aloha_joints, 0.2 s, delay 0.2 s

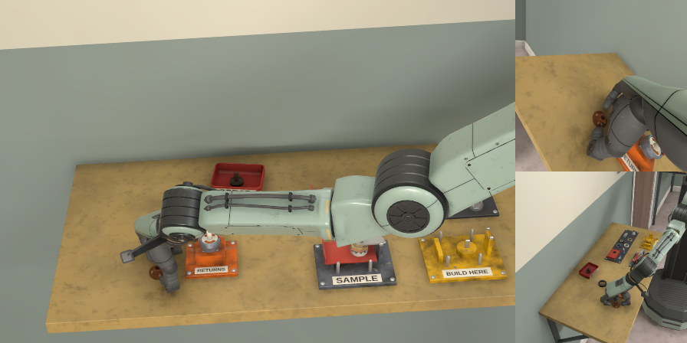R joints 22 44 39 -32 -62 63, 729 -349 -2, 0 0 -100, 28 -96 0, 28, tips 22 24 129, 22 89 130, 7 52 90, -13 48 80. Torso joints 681. Camera 703 738 1094, -11 -77 -63, -98 18 -4
[0.379, 0.765, 0.676, -0.564, -1.084, 1.091, 0.24, 0.022, 0.024, 0.129, 0.022, 0.089, 0.130, 0.007, 0.052, 0.090, -0.013, 0.048, 0.080, 0.681]

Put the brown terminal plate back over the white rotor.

[0.378, 0.771, 0.662, -0.566, -1.076, 1.098, 0.22, 0.022, 0.027, 0.129, 0.022, 0.086, 0.131, 0.007, 0.052, 0.090, -0.013, 0.048, 0.080, 0.681]
